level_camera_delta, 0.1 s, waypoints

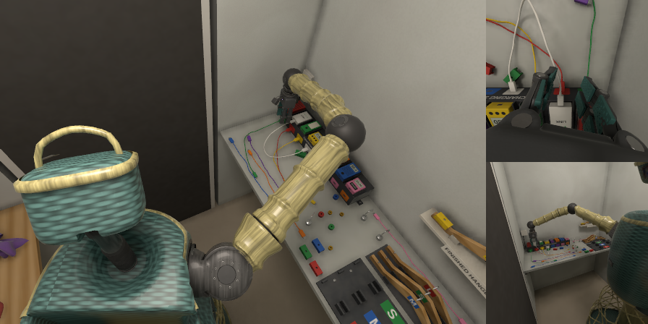R 268 1046 1041, 0 100 1, -18 -1 98, 46. Base. Camera 1180, 5 81 58, 100 -6 0

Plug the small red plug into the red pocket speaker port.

R505500448499518501500 B500500500
